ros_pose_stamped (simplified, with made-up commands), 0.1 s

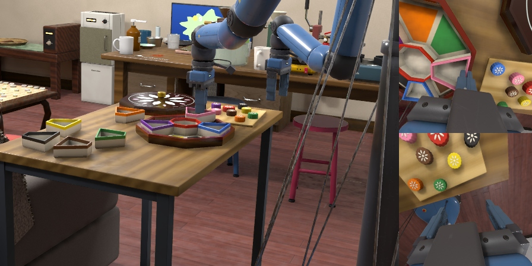R 366 -409 87, 0 0 -100, 0 -100 0, 94. L 519 -166 56, 0 0 -100, 16 -99 0, 3. Base. Camera -384 1455 480, 47 -84 -26, -87 -50 5
right_pose: {position: {x: 0.3662, y: -0.4093, z: 0.0865}, orientation: {x: 1.000, y: 0.000, z: 0.000, w: 0.001}}
right_gripper: {position: 0.0940}
left_pose: {position: {x: 0.5185, y: -0.1657, z: 0.0562}, orientation: {x: 0.997, y: 0.078, z: -0.001, w: 0.001}}
left_gripper: {position: 0.0032}
base: {forward: 0.0000, left: 0.0000, turn_left: 0.000}

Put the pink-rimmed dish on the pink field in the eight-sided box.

right_pose: {position: {x: 0.3661, y: -0.4093, z: 0.0865}, orientation: {x: 1.000, y: 0.001, z: 0.000, w: 0.001}}
left_pose: {position: {x: 0.5189, y: -0.1660, z: 0.0488}, orientation: {x: 0.997, y: 0.078, z: 0.000, w: 0.001}}
left_gripper: {position: 0.0006}
